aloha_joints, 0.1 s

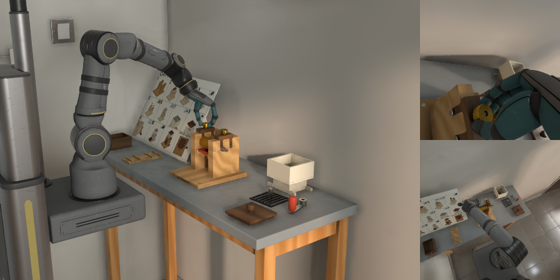R joints 12 4 29 109 -41 59 86, 470 29 163, -1 1 -100, 64 -77 -2, 18, tips 13 24 104, 20 55 105, 5 54 105. Torso joints 460. Base. Camera -492 -1412 610, 54 79 -28, 83 -56 -1
[0.205, 0.063, 0.509, 1.909, -0.722, 1.033, 1.508, 0.22, 0.013, 0.024, 0.104, 0.020, 0.055, 0.105, 0.005, 0.054, 0.105, 0.460, 0.000, 0.000, 0.000]

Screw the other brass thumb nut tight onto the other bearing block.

[0.088, 0.303, 0.495, 1.638, -0.757, 1.487, 2.015, 0.03, 0.014, 0.038, 0.100, 0.019, 0.045, 0.102, 0.005, 0.048, 0.102, 0.460, 0.000, 0.000, 0.000]
